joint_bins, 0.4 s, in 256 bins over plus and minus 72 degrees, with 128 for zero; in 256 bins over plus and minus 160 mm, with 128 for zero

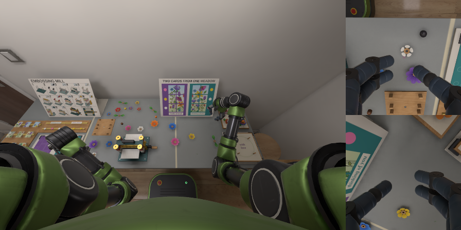R joints 16 10 115 32 -98 137, 526 -284 132, 0 0 -100, -76 -65 0, 31, tips 0 -25 145, 12 24 147, -12 23 146. L joints 50 -5 133 -22 -93 -153, 281 520 131, 0 0 -100, 8 100 0, 27, tips 0 22 145, 12 -21 147, -12 -21 147. Torso joints 609. Base. Head 0 57. Camera 102 0 801, 54 0 -84, 0 -100 0

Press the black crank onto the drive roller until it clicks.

done
